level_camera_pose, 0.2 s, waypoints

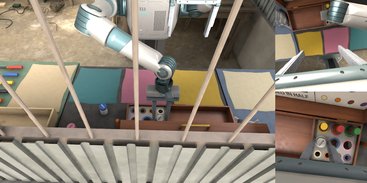R 95 725 448, -1 98 -21, -100 0 4, 43. L 187 410 629, 0 100 0, -100 0 3, 128. Base. Camera 784, -1 77 64, 100 1 0
R524681362499598479400500504043 L547602407500600500400500503128 B500500500

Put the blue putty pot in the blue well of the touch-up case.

R524681362499598479400500504049
